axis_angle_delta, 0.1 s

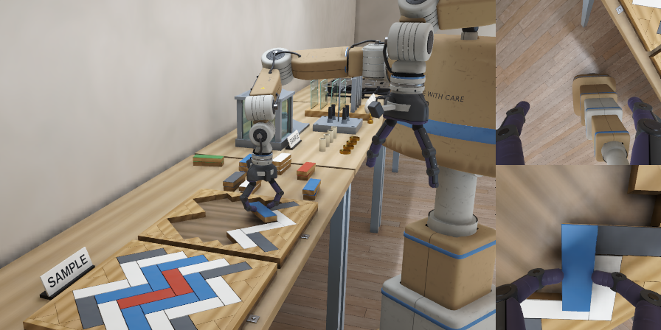R 360 -389 46, 0 0 -100, -99 17 0, 32, tips 0 -26 131, 0 23 131. L 442 167 330, 0 0 -100, 0 -100 0, 126, tips 0 75 146, 0 -74 147. Base. Camera 1218 794 638, -54 -79 -30, -82 57 -1

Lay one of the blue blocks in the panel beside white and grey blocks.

right position: -0.1 0.0 -0.5; gripper: 1.8; thumb: 0.0 0.9 -0.4; index: 0.0 -1.4 -0.6
left position: 0.0 0.0 0.0; rotation: -0.72 -0.69 0.09 0.1
base: 0.0 0.0 0.0
